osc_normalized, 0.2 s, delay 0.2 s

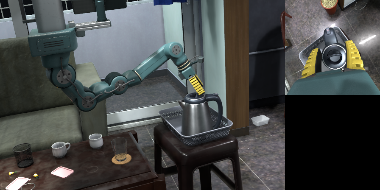R 617 42 789, 48 -13 -87, -26 -96 0, 70. Base. Camera 89 -1492 1396, 15 92 -35, 97 -20 -10

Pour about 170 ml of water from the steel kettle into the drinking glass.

[0.115, -0.029, -0.130, 0.000, 0.000, 0.000, -0.51, 0.000, 0.000, 0.000]
